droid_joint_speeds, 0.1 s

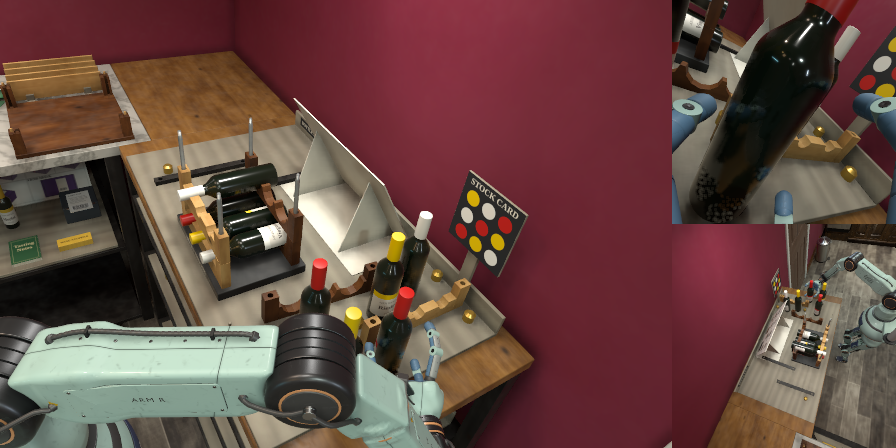R joints 31 69 75 -95 -96 122, 586 -80 101, 40 91 0, 91 -40 0, 120, tips 0 -68 147, 60 34 146, -59 34 146. Torso joints 311. Base. Camera 127 -448 868, 44 62 -65, 86 -49 11

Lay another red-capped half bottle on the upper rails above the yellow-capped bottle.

[-0.02, 0.01, -0.02, 0.02, 0.01, 0.01, 0.15, 0.000, 0.000, 0.000, 0.000, 0.000, 0.000, 0.000, 0.000, 0.000, 0.000, 0.000, 0.000, 0.00]
